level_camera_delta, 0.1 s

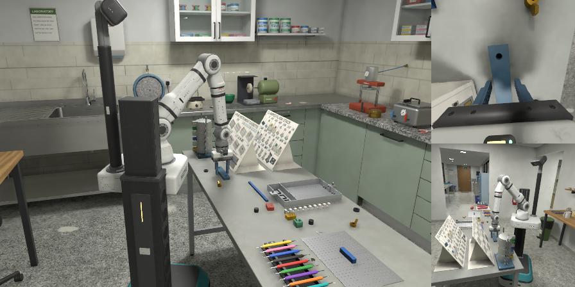R 34 698 1692, 1 100 0, -96 1 -27, 50. Base. Camera 713, 0 30 95, 100 0 0

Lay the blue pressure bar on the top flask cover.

R500500500500499500460 B500500500
